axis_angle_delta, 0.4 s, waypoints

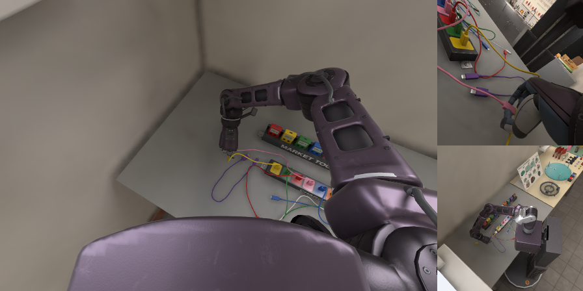R 394 -50 834, -3 1 -100, -100 6 3, 3, tips 14 26 90, 15 48 92, 5 36 56, -8 33 50, -18 33 45. Base. Head 0 63. Camera 115 -2 1432, 45 0 -89, 0 -100 0

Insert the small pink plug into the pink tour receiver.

position: 0.0 0.0 1.3; rotation: -0.37 0.92 -0.13 0.2; gripper: 0.0; thumb: 0.1 0.8 -0.3; index: 0.2 -0.8 -0.4; middle: 0.0 0.1 -0.3; ring: 0.0 0.1 -0.2; little: 0.0 0.1 -0.2
base: 0.0 0.0 0.0
head: 0.1 -0.1
